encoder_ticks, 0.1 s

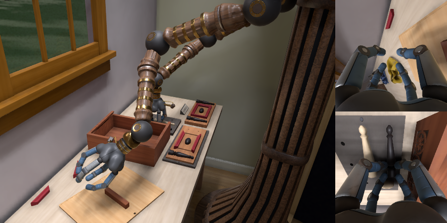R joints 8 58 -108 68 63 -64 15, 612 78 37, 1 0 -100, 56 83 0, 40, tips 0 -27 179, 26 0 179, 0 33 179, -28 -1 179. L joints -1 69 133 100 9 -55 -68, 517 733 147, 52 59 -62, 19 -79 -59, 50, tips 0 35 179, 35 0 178, 0 -34 179, -34 0 179. Torso joints 568. Base. Camera -123 1291 867, 42 -78 -46, -87 -49 5
2141,2709,822,2825,2768,1318,2224,40,0,-27,179,26,0,179,0,33,179,-28,-1,179,2034,2833,3566,3183,2150,1422,1273,50,0,35,179,35,0,178,0,-34,179,-34,0,179,568,0,0,2048

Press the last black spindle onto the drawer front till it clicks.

2140,2707,822,2820,2769,1320,2221,37,0,-22,179,27,0,178,0,34,178,-28,0,179,2035,2834,3566,3183,2150,1422,1273,50,0,35,179,35,0,178,0,-35,178,-35,0,178,568,0,0,2048
